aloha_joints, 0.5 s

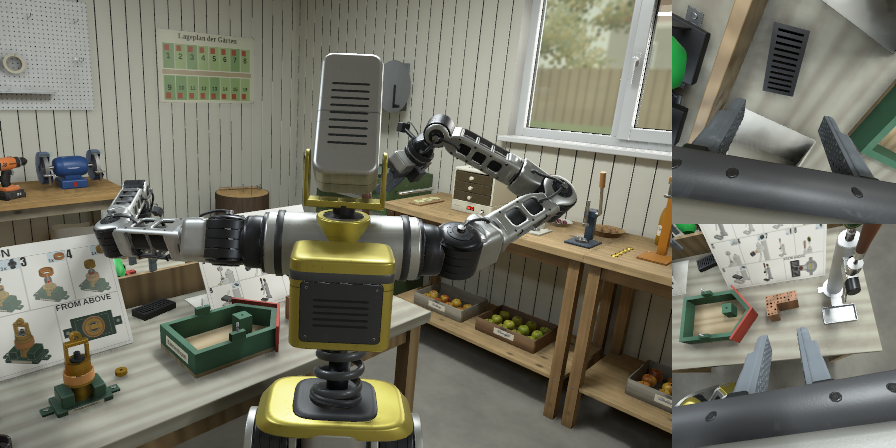R joints 113 56 -67 125 -73 78 30, 367 -106 425, 45 50 -74, 74 -67 0, 28. L joints 68 67 -54 61 -103 98 -42, 459 551 161, 2 -3 -100, -53 -85 2, 78. Torso joints 477. Base. Camera -903 16 672, 96 0 -26, 1 -100 4
[1.180, 1.163, -0.943, 1.060, -1.803, 1.712, -0.727, 0.71, 1.973, 0.979, -1.166, 2.176, -1.282, 1.366, 0.517, 0.26, 0.477, 0.000, 0.000, 0.000]

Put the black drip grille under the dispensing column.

[1.087, 1.127, -0.969, 0.984, -1.815, 1.575, -0.758, 0.71, 1.972, 0.979, -1.166, 2.175, -1.282, 1.366, 0.516, 0.26, 0.477, 0.000, 0.000, 0.000]
